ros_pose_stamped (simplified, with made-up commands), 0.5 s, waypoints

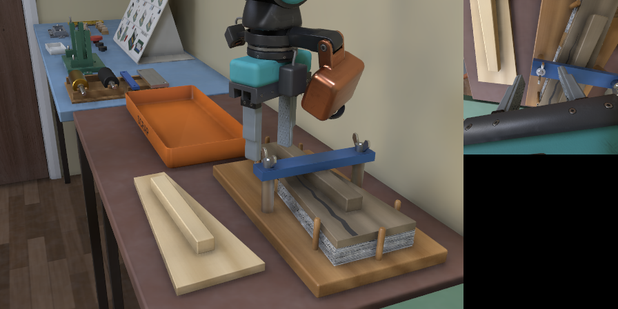R 625 192 124, 0 0 -100, 87 49 0, 56. Camera 389 -408 389, 27 88 -40, 96 -29 0
pose: {position: {x: 0.6253, y: 0.1922, z: 0.1239}, orientation: {x: 0.505, y: 0.863, z: -0.001, w: 0.002}}
gripper: {position: 0.0564}

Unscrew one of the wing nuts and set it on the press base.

pose: {position: {x: 0.6249, y: 0.1932, z: 0.1055}, orientation: {x: 0.505, y: 0.863, z: -0.002, w: 0.004}}
